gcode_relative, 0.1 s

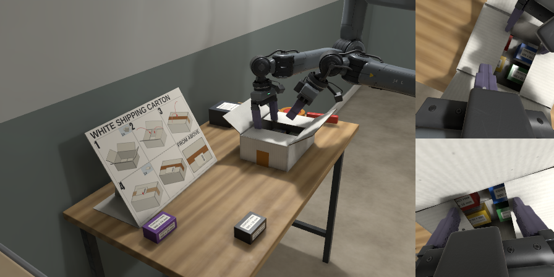R 405 -156 111, -9 12 -99, -82 -58 0, 94. L 366 -22 184, 47 -22 -85, -53 -85 -7, 0. Camera 840 1016 659, -16 -88 -44, -98 20 -5

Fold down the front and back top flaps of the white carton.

T2 G91 G1 X-14.0 Y6.6 Z0.6 A-1.8 B-1.0 C-3.7 S40.0
